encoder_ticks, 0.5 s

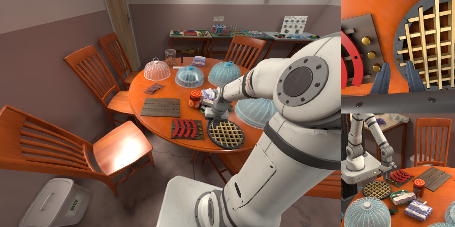R joints -7 9 126 0 46 1, 446 49 69, 0 0 -100, 11 -99 0, 26. Torso joints 325. Camera 1 171 597, 66 18 -73, 26 -96 0
1964,2149,3478,2045,2566,2065,26,325

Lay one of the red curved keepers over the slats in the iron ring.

1827,2173,3483,2050,2538,2234,26,325
